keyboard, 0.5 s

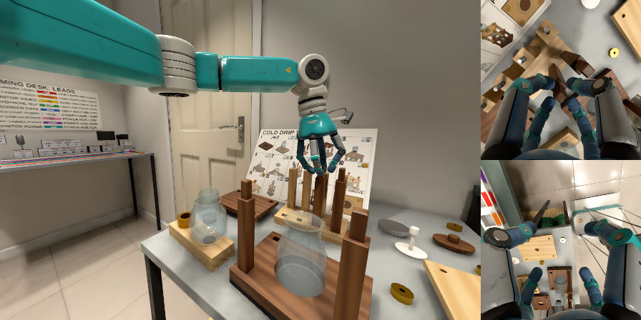R 396 -72 -86, 0 100 1, -100 0 0, 78, tips 0 -46 123, 45 0 123, 0 46 123, -46 0 123. L 192 86 371, 19 98 -9, 79 -21 -58, 24, tips 0 19 123, 19 0 123, 0 -19 123, -19 0 123. Base. Head 35 10. Camera 256, 0 18 98, 100 0 0

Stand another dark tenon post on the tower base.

L> f1 x8 thumb 0 -4 0 index -5 0 0 middle 0 5 0 ring 5 0 0
